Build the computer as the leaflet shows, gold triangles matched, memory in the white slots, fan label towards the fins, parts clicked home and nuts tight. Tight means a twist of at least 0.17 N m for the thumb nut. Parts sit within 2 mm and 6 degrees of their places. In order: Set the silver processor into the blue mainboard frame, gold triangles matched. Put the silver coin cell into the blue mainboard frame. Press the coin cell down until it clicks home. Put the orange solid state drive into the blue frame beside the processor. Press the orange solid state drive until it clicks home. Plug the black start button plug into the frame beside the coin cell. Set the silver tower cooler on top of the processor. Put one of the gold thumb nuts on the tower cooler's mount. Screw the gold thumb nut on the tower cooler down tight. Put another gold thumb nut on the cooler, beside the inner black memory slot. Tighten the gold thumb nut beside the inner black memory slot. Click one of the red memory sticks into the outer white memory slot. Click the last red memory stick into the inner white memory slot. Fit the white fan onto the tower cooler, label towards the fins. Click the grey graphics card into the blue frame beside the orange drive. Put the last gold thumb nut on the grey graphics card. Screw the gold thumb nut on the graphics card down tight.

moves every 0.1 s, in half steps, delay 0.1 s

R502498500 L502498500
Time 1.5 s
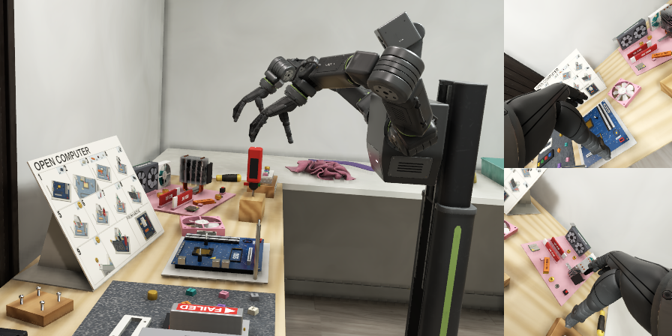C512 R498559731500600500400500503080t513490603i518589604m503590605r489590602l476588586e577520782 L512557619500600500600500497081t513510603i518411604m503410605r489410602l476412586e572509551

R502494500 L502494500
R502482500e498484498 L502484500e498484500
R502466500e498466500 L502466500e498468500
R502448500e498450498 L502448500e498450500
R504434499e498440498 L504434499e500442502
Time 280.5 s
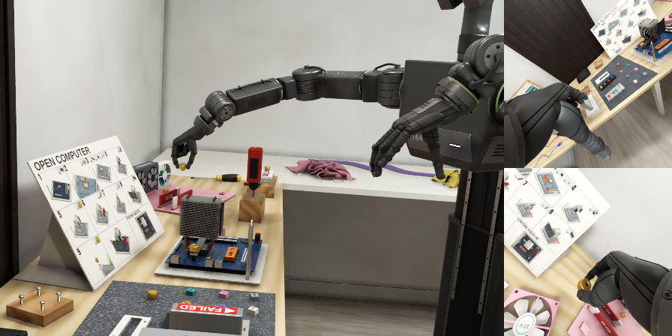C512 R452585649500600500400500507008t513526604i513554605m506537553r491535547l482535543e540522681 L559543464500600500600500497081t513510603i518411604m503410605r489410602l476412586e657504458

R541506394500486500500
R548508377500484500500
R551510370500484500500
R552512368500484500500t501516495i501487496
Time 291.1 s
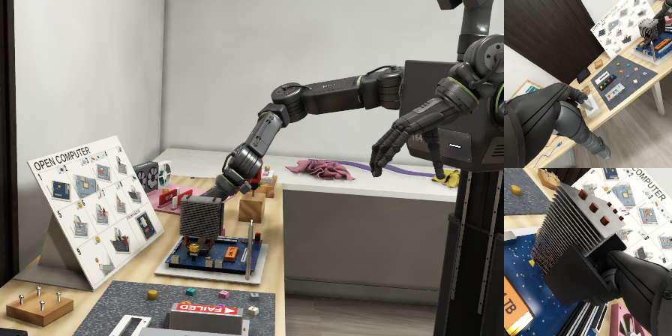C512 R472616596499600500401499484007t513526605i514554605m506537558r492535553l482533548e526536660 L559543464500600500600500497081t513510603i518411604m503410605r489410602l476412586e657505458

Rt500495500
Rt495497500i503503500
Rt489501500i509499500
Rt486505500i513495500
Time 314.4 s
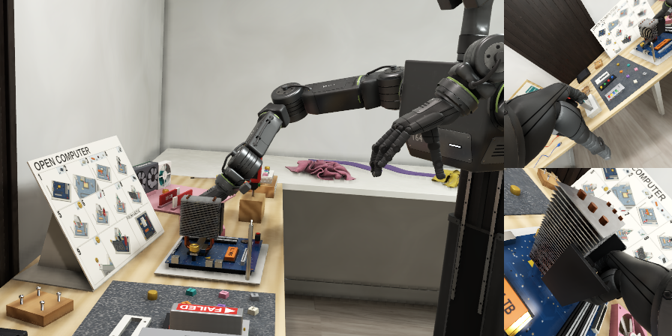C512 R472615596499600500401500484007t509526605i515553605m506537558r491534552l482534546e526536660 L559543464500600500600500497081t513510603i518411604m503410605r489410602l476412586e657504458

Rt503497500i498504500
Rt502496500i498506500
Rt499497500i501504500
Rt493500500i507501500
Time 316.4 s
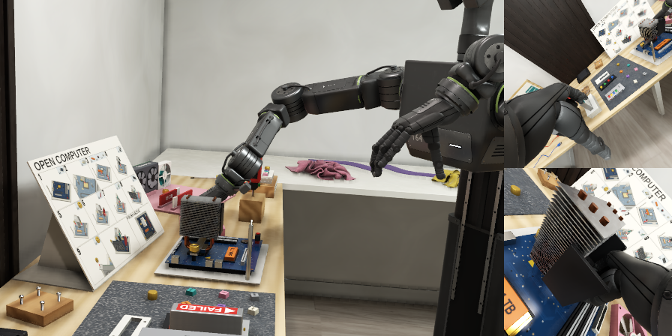C512 R472615596499600500401500484007t510526605i514553605m506537558r491534552l481534547e526536660 L559543464500600500600500497081t513510603i518411604m503410605r489410602l476412586e657504458

Rt502496499i499506500
Rt500496500
Rt496498500i505503500
Rt489502500i510499500
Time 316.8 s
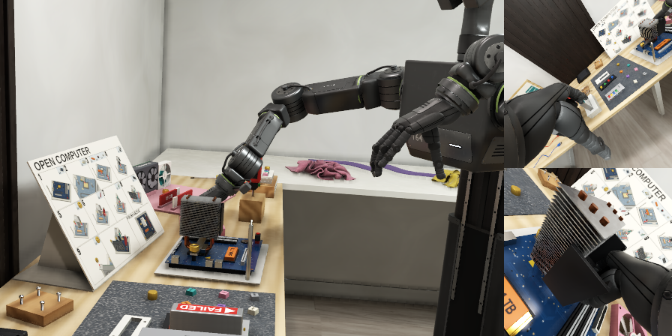C512 R472615596499600500401500484013t513522605i512558605m506537558r491534552l481534547e526536660 L559543464500600500600500497081t513510603i518411604m503410605r489410602l476412586e657504458

Rt486506500i513495500
Rt490508500i510493500
Rt499510499i503491499
Rt508513499i496487497
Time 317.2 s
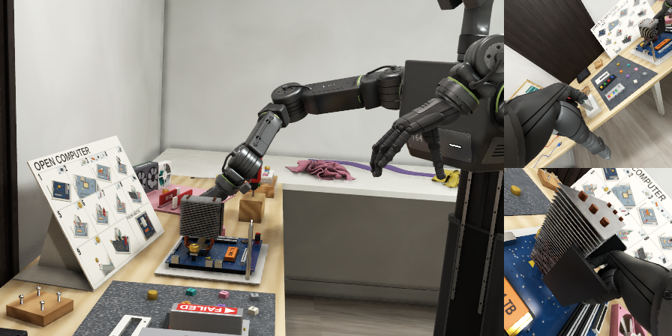C512 R472615596499600500401499484008t499526605i525555605m506537558r491534552l481534547e526536660 L559543464500600500600500497081t513510603i518411604m503410605r489410602l476412586e657504458

Rt512515498i492485495
Rt514510499i494489496
Ri494490496
Rt513510498
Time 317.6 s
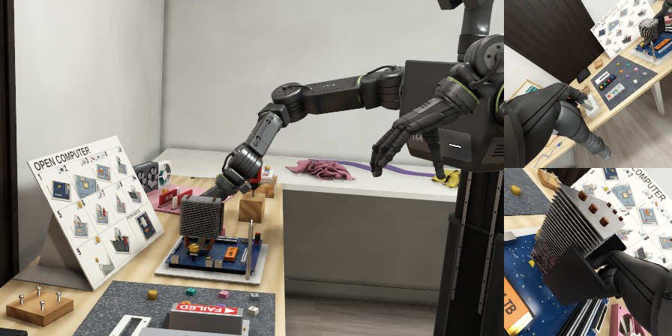C512 R472615596499600500401499484000t502531605i523550605m506537558r491534552l481534547e526536660 L559543464500600500600500497081t513510603i518411604m503410605r489410602l476412586e657504458

Rt513512496i495489495
Ri495488495
Rt512515494
Ri496487495
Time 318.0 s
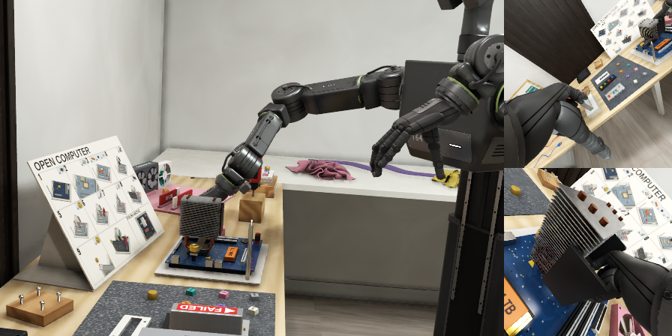C512 R472615596499600500401500484005t505527605i519552605m506537558r491534552l481534547e526536660 L559543464500600500600500497081t513510603i518411604m503410605r489410602l476412586e657504458

Rt511517494
hold
Rt504500499i498502500
Rt502497499i498505500
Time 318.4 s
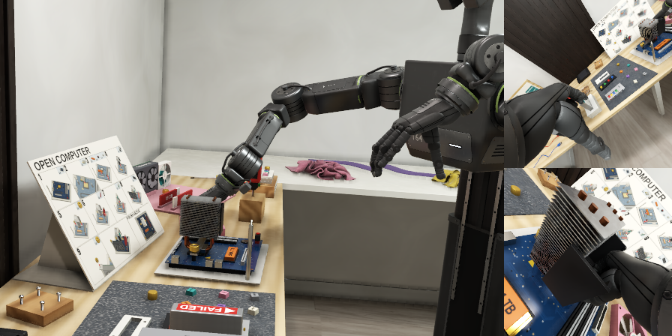C512 R472615596499600500401499484007t511525605i514554605m506537558r491534552l481534547e526536660 L559543464500600500600500497081t513510603i518411604m503410605r489410602l476412586e657504458

Rt501496500i498506500
Rt497497500i501504500
Rt491500500i508501500
Rt487504500i513496500
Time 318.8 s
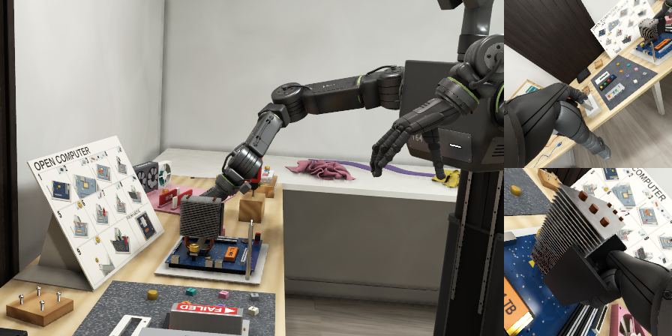C512 R472615596499600500401500484014t512522605i512559605m506537558r491534552l481534547e526536660 L559543464500600500600500497081t513510603i518411604m503410605r489410602l476412586e657504458

Rt487507500i512493500
Rt495509499i506492499
Rt504513499i497489498
Rt512516498i493485495
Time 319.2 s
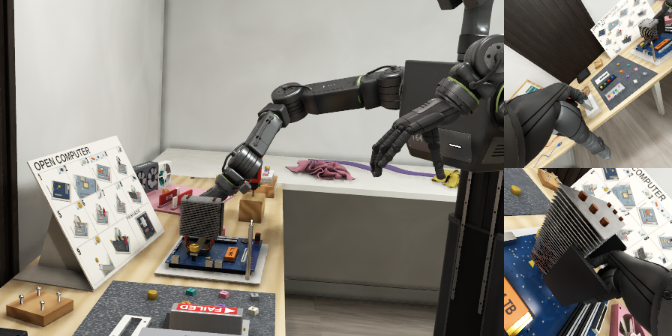C512 R472615596499600500401499484006t498527605i526553605m506537558r491534552l481534547e526536660 L559543464500600500600500497081t513510603i518411604m503410605r489410602l476412586e657504458

Rt514510499
Ri495490496
Rt513509498
Rt512511497i494489495
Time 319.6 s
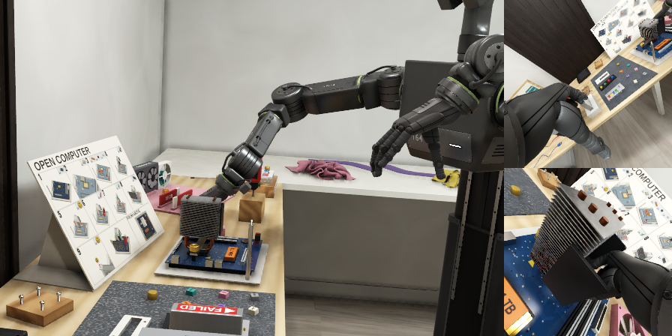C512 R472615596499600500401499484001t503530605i523550605m506537558r491534552l481534547e526536660 L559543464500600500600500497081t513510603i518411604m503410605r489410602l476412586e657504458

Rt512513496
Rt512514495i495488495
Ri496487495
Rt511516494i496486495
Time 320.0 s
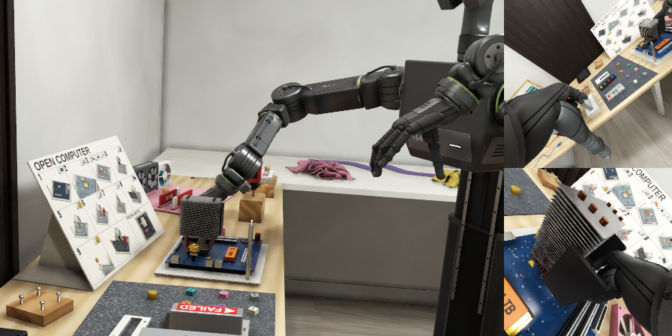C512 R472615596499600500401500484005t506527605i519552605m506537558r491534552l481534547e526536660 L559543464500600500600500497081t513510603i518411604m503410605r489410602l476412586e657504458

Rt510517494
Rt505500499i497502500
Rt503498499i499504500
Rt502496500i499506500
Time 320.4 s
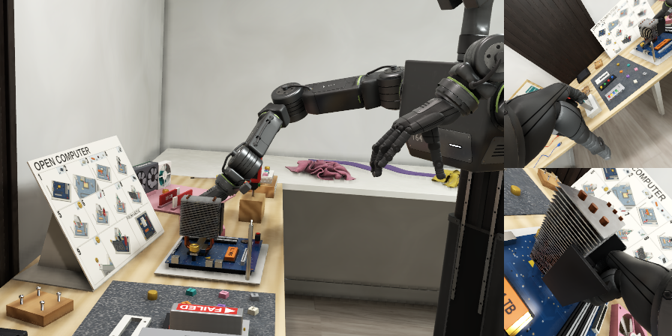C512 R472615596499600500401499484008t511525605i513554605m506537558r491534552l481534547e526536660 L559543464500600500600500497081t513510603i518411604m503410605r489410602l476412586e657504458

Rt499497500i500504500
Rt494499500i506502500
Rt488503500i511497500
Rt486506500i513494500
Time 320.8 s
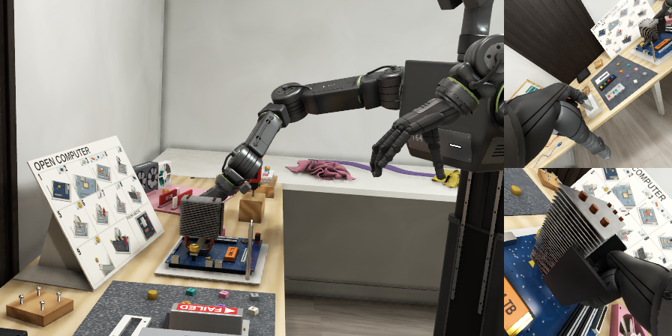C512 R472615596499600500401500484014t511521605i514559605m506537558r491534552l481534547e526536660 L559543464500600500600500497081t513510603i518411604m503410605r489410602l476412586e657504458

Rt491508500i508493500
Rt501511499i501491498
Rt509514498i494487496
Rt513515498i493485495
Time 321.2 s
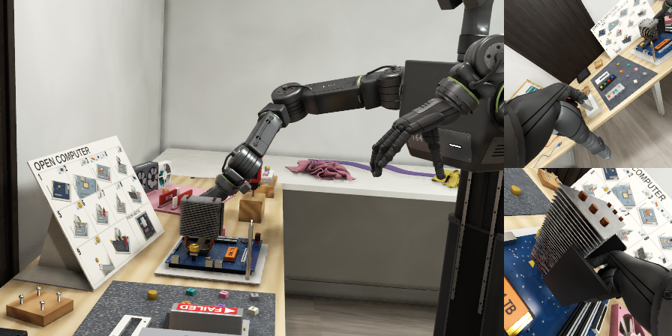C512 R472615596499600500401500484003t499529605i525552605m506537558r491534552l481534547e526536660 L559543464500600500600500497081t513510603i518411604m503410605r489410602l476412586e657504458

Rt513509499i494489497
Rt513509499
Rt513510498i495489496
Rt512511496i495488494
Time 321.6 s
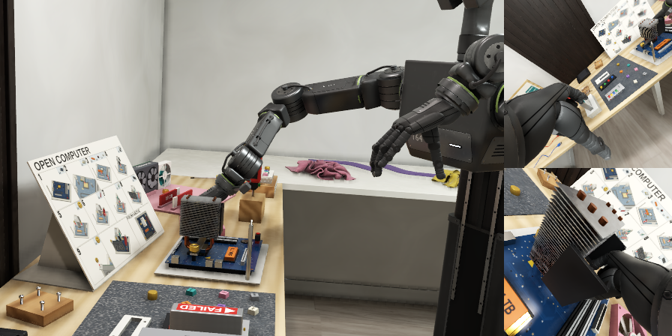C512 R472615596499600500401499484001t503530605i522551606m506537558r491534552l481534547e526536660 L559543464500600500600500497081t513510603i518411604m503410605r489410602l476412586e657504458

Rt512513495i495487494
Rt512514495
Rt512515495i497486495
Rt512516494
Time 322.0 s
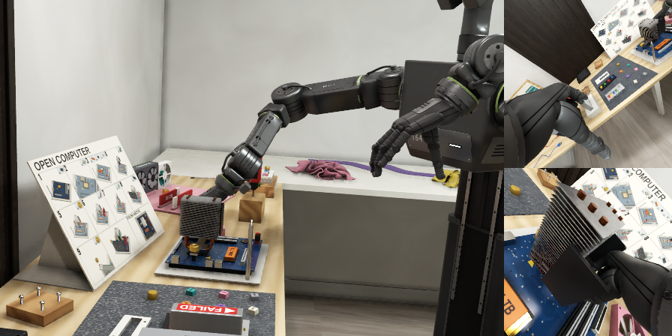C512 R472615596499600500401499484005t506527605i517553605m506537558r491534552l481534547e526536660 L559543464500600500600500497081t513510603i518411604m503410605r489410602l476412586e657504458

hold
Rt505498500i498503500
Rt504496500i498506500
Rt502496500
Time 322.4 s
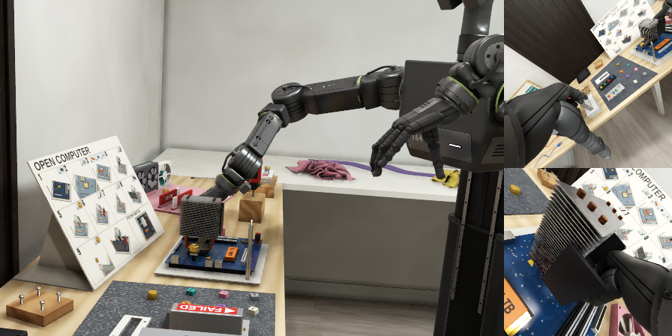C512 R472615596499600500401499484008t510525605i514554605m506537558r491534552l481534547e526536660 L559543464500600500600500497081t513510603i518411604m503410605r489410602l476412586e657504458

Rt497497500i503503500
Rt490501500i509499500
Rt487505500i513495500
Rt488507500i511494500
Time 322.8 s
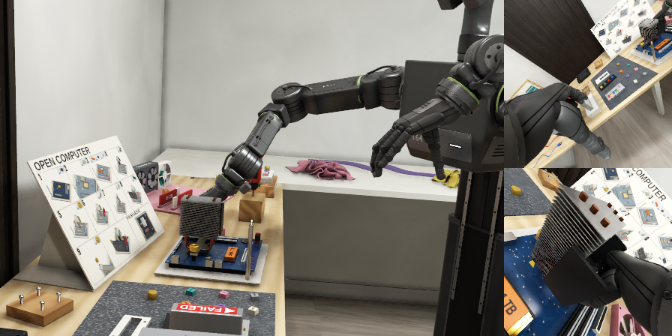C512 R472615596499600500401500484014t509521605i516559605m506537558r491534552l481534547e526536660 L559543464500600500600500497081t513510603i518411604m503410605r489410602l476412586e657504458

Rt497509499i504492499
Rt506513499i496488497
Rt512516498i492485495
Rt514510499i494489496
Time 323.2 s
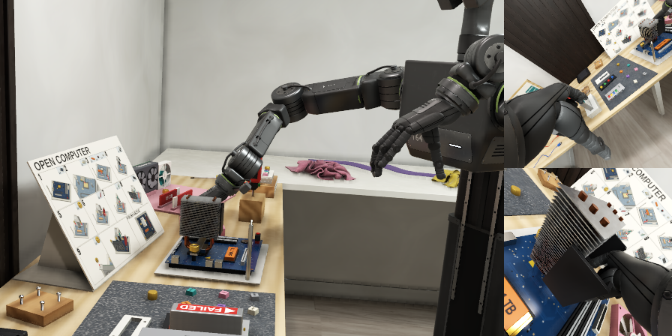C512 R472615596499600500401500484001t500530605i525550605m506537558r491534552l481534547e526536660 L559543464500600500600500497081t513510603i518411604m503410605r489410602l476412586e657504458

hold
Rt513510498i496490496
Rt512512497i495489496
Rt513513496i495488495
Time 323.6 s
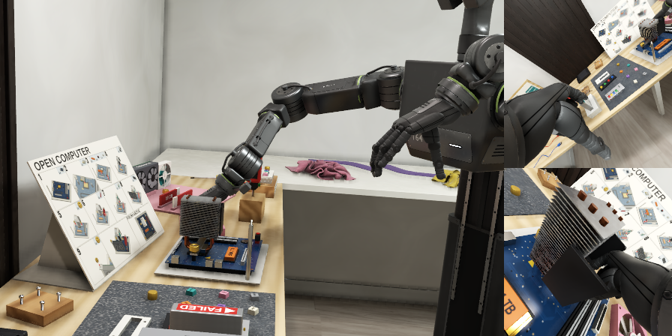C512 R472615596499600500401499484002t503529605i522551605m506537558r491534552l481534547e526536660 L559543464500600500600500497081t513510603i518411604m503410605r489410602l476412586e657504458

Rt512514495i495488495
Rt512515494
Rt511517494i497486495
hold
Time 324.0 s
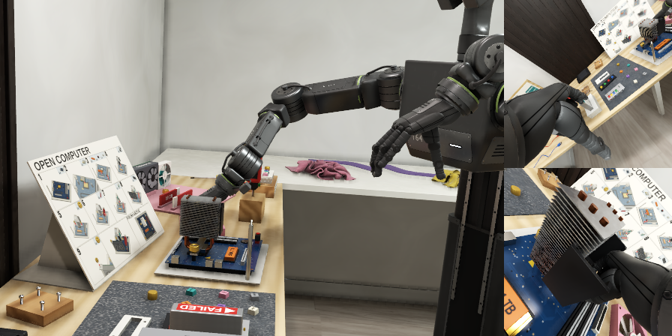C512 R472615596499600500401500484007t508526605i516553605m506537558r491534552l481534547e526536660 L559543464500600500600500497081t513510603i518411604m503410605r489410602l476412586e657504458

Rt504500500i498502500
Rt502497499i499505500
Rt502496499i499506500
Rt499497500i501504500
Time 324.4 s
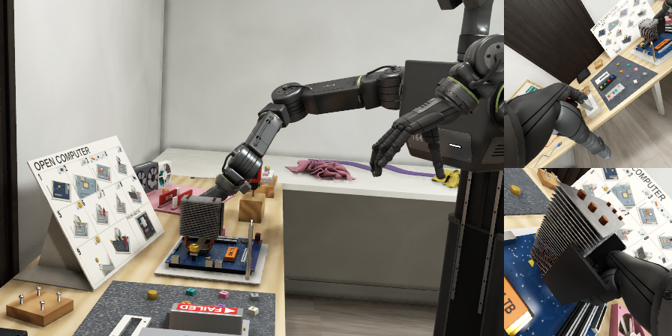C512 R472615596499600500401499484010t512524605i512556605m506537558r491534552l481534547e526536660 L559543464500600500600500497081t513510603i518411604m503410605r489410602l476412586e657504458

Rt493500500i507501500
Rt487503500i512497500
Rt487507500i513494500
Rt492508500i507492500
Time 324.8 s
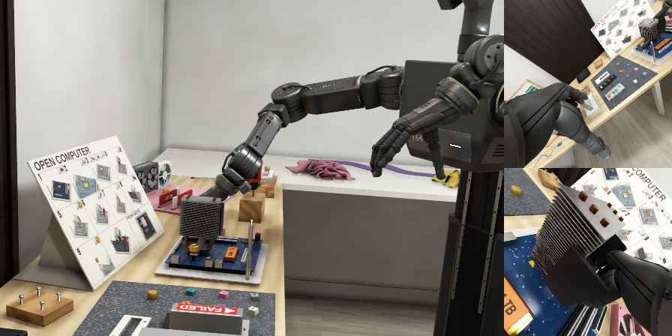C512 R472615596499600500401500484013t506522605i519559605m506537558r491534552l481534547e526536660 L559543464500600500600500497081t513510603i518411604m503410605r489410602l476412586e657504458

Rt502511499i499489498
Rt511515498i494485496
Rt513515498i493485495
Rt514509499i495490496
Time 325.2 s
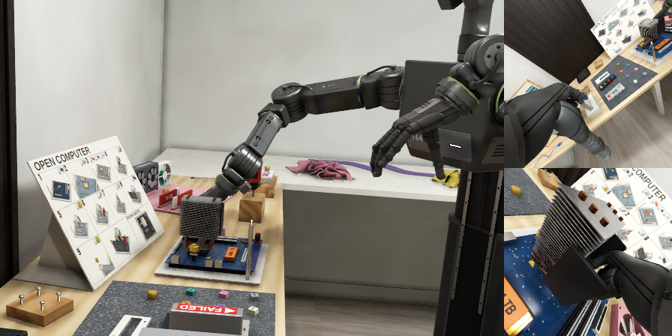C512 R472615596499600500401500484000t500531605i524549605m506537558r491534552l481534547e526536660 L559543464500600500600500497081t513510603i518411604m503410605r489410602l476412586e657505458

Ri494490495
Rt513510497
Rt513512496i494489495
Rt512514495i495488495
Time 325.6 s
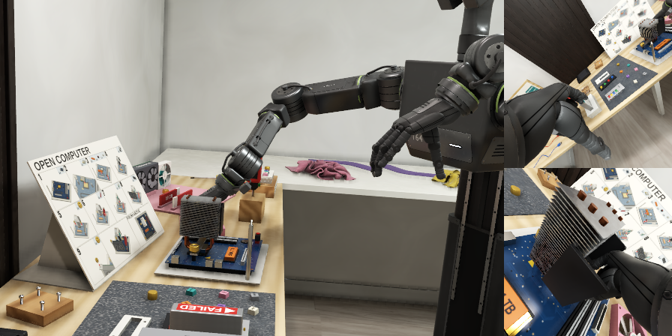C512 R472615596499600500401499484003t504529605i521551605m506537558r491534552l481534547e526536660 L559543464500600500600500497081t513510603i518411604m503410605r489410602l476412586e657504458

Rt512515495i495487495
Rt512516494
hold
hold
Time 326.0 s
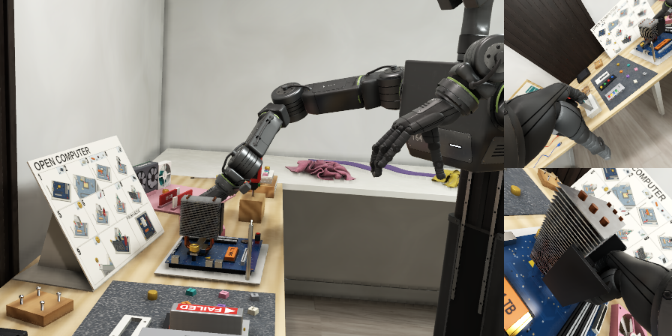C512 R472615596499600500401500484007t509526605i514553605m506537558r491534552l481534547e526536660 L559543464500600500600500497081t513510603i518411604m503410605r489410602l476412586e657504458

Rt503499499i499503500
Rt502496499i499506500
Rt500496500i499506500
Rt495498500i504503500
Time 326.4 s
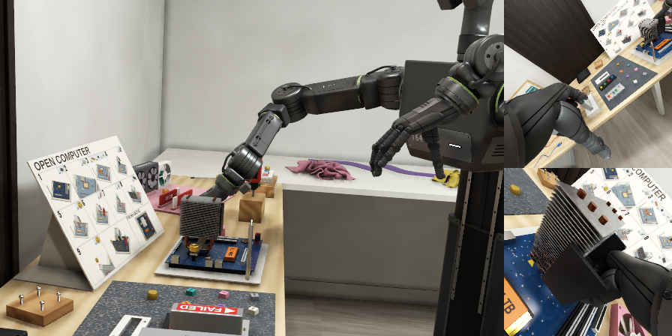C512 R472615596499600500401500484011t513523605i513556605m506537558r491534552l481534547e526536660 L559543464500600500600500497081t513510603i518411604m503410605r489410602l476412586e657504458

Rt489502500i510499500
Rt486506500i513495500
Rt490508500i510493500
Rt498510500i503491499
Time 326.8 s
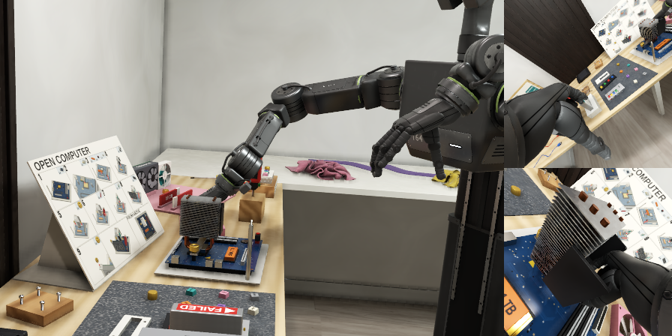C512 R472615596499600500401499484012t503523605i521558605m506537558r491534552l481534547e526536660 L559543464500600500600500497081t513510603i518411604m503410605r489410602l476412586e657504458

Rt508514499i496487497
Rt512516498i492485495
Rt514510499i494489496
Rt513509498
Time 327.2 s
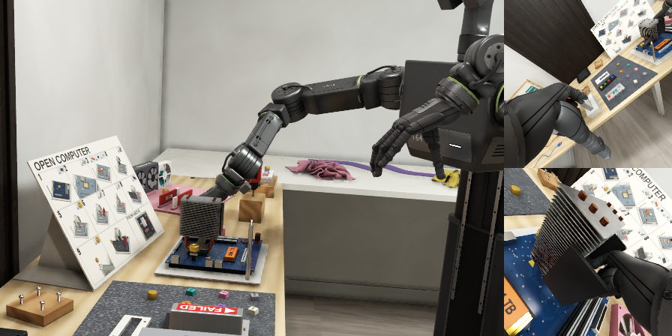C512 R472615596499600500401499484000t501531605i524549605m506537558r491534552l481534547e526536660 L559543464500600500600500497081t513510603i518411604m503410605r489410602l476412586e657504458

Rt513510498i495489496
Rt513512496i495489495
Ri494488495
Rt512515494
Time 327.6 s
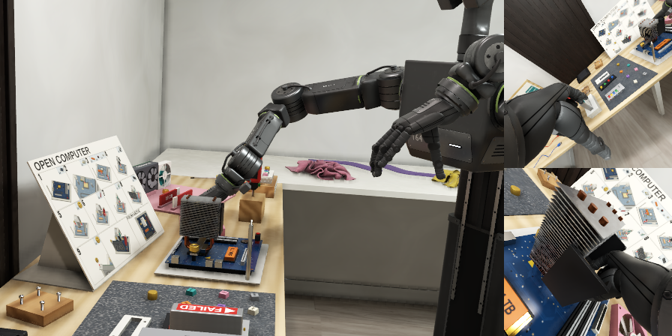C512 R472615596499600500401499484004t504528605i521551605m506537558r491534552l481534547e526536660 L559543464500600500600500497081t513510603i518411604m503410605r489410602l476412586e657504458

Ri496487494
Rt511517494i498486495
hold
Rt503500499i498502500
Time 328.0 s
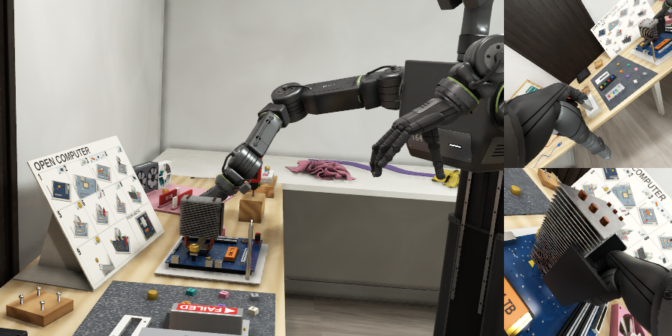C512 R472615596499600500401499484007t510525605i514553605m506537558r491534552l481534547e526536660 L559543464500600500600500497081t513510603i518411604m503410605r489410602l476412586e657505458

Rt502497499i499505500
Rt501496500i499506500
Rt497498500i502504500
Rt491500500i508500500
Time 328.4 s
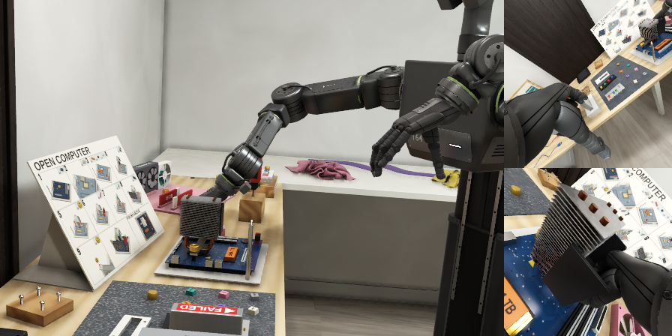C512 R472615596499600500401499484012t513522605i513558605m506537558r491534552l481534547e526536660 L559543464500600500600500497081t513510603i518411604m503410605r489410602l476412586e657504458

Rt486504500i512496500
Rt487507500i512494500
Rt495509499i506492499
Rt505513499i498489498
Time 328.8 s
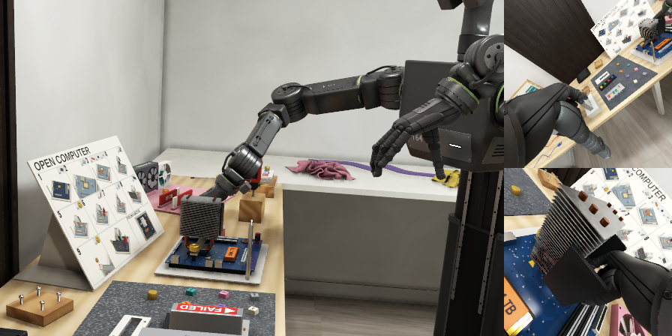C512 R472615596499600500401499484010t500524605i524556605m506537558r491534552l481534547e526536660 L559543464500600500600500497081t513510603i518411604m503410605r489410602l476412586e657504458

Rt512516498i493485496
Rt514510499
hold
Rt513509498i494490495
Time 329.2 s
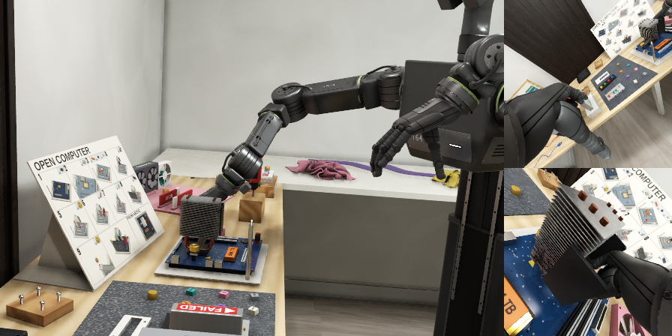C512 R472615596499600500401499484000t501531605i524550605m506537558r491534552l481534547e526536660 L559543464500600500600500497081t513510603i518411604m503410605r489410602l476412586e657504458

Rt513511497i494489495
Rt512512496
Rt513513495i495488495
Rt513514495
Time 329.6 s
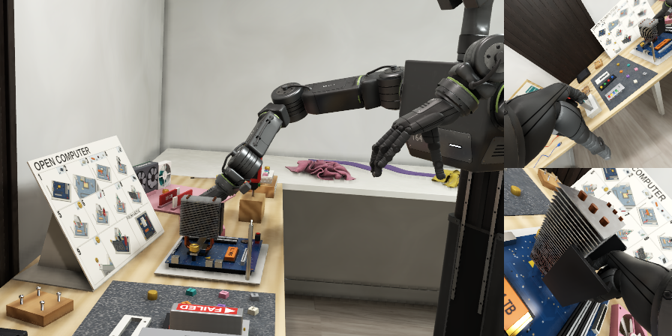C512 R472615596499600500401499484003t503529605i520551605m506537558r491534552l481534547e526536660 L559543464500600500600500497081t513510603i518411604m503410605r489410602l476412586e657504458

R501498503500500500500t514515495i496487495
hold
Rt509497501i497502500
Rt508495501i497505500
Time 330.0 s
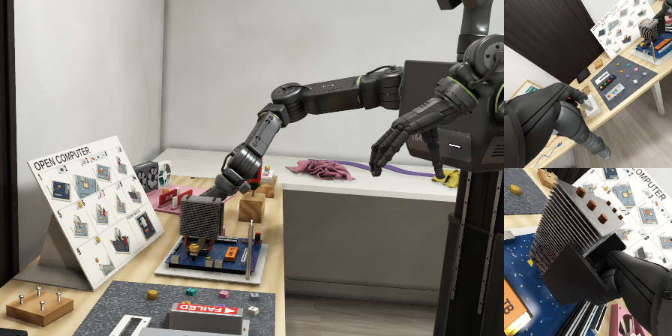C512 R472616596499600500401500484004t505528604i515553605m506537558r491534552l481534547e526536660 L559543464500600500600500497081t513510603i518411604m503410605r489410602l476412586e657505458

Rt507493500i498507500
Rt503496500i500505500
Rt495499500i506502500
Rt488503500i511498500
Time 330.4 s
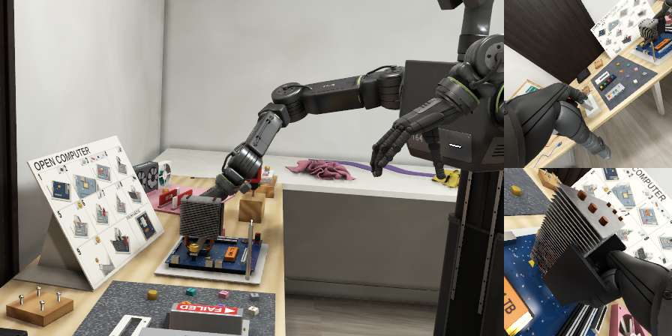C512 R472615596500600500401500484013t513522605i512559605m506537558r491534552l481534547e526536660 L559543464500600500600500497081t513510603i518411604m503410605r489410602l476412586e657504458

Rt486506500i513494500
Rt491508500i508493500
Rt501510500i501490499
Rt510514498i495486496
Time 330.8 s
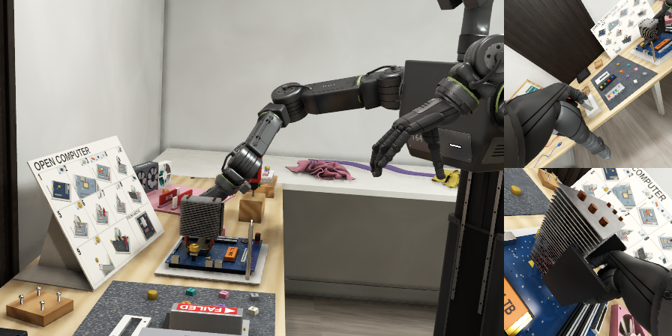C512 R472615596500600500401500484008t498526605i525555605m506537558r491534552l481534547e526536660 L559543464500600500600500497081t513510603i518411604m503410605r489410602l476412586e657504458

Rt513516498i493485495
Rt513510499i494490496
Rt513509498
Rt513510497
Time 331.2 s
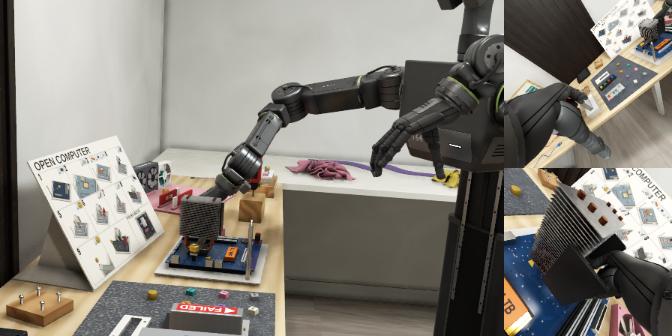C512 R472615596500600500401500484000t502531605i523550605m506537558r491534552l481534547e526536660 L559543464500600500600500497081t513510603i518411604m503410605r489410602l476412586e657504458

Rt513512496i495489495
Rt514513496i495489495
Rt514513495i495488494
Rt514514495i495487495
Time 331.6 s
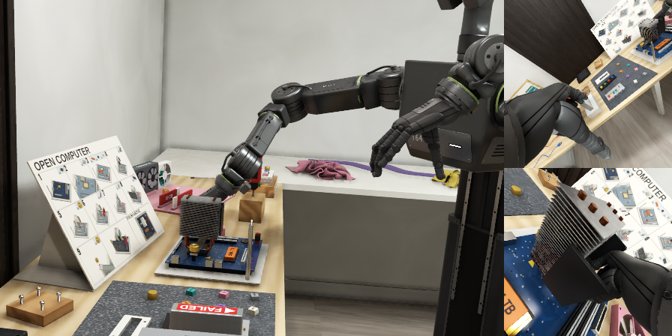C512 R472615596500600500401500484002t502529604i520551605m506537558r491534552l481534547e526536660 L559543464500600500600500497081t513510603i518411604m503410605r489410602l476412586e657504458

hold
Rt513515495
Rt508496501i499504501
Rt507492501i499508501
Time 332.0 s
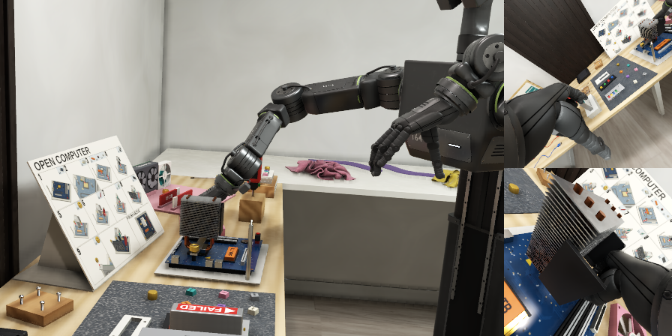C512 R472616597499600500401500484002t507529604i513552605m506537558r491534552l481534547e526536660 L559543464500600500600500497081t513510603i518411604m503410605r489410602l476412586e657505458

Rt506492501
Rt499496500i503505500
Rt491501500i509500500
Rt486505500i513495500
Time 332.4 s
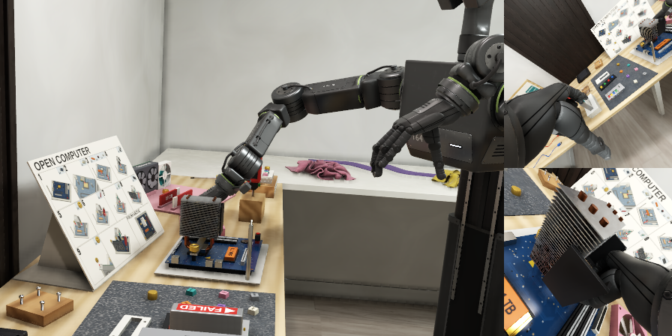C512 R472615596499600500401500484014t512522605i513559606m506537558r491534552l481534547e526536660 L559543464500600500600500497081t513510603i518411604m503410605r489410602l476412586e657504458

Rt488507500i511493500
Rt496509500i504491499
Rt507513499i497488497
Rt513516498i493485495
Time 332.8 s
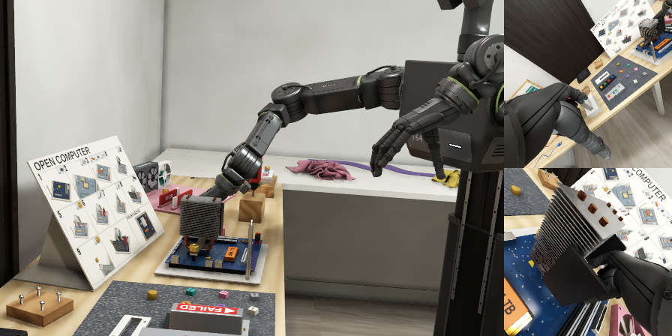C512 R472615596500600500401500484005t498527605i526553605m506537558r491534552l481534547e526536660 L559543464500600500600500497081t513510603i518411604m503410605r489410602l476412586e657504458

Rt514510499i494489496
hold
Rt513510498i494490496
Rt513511497
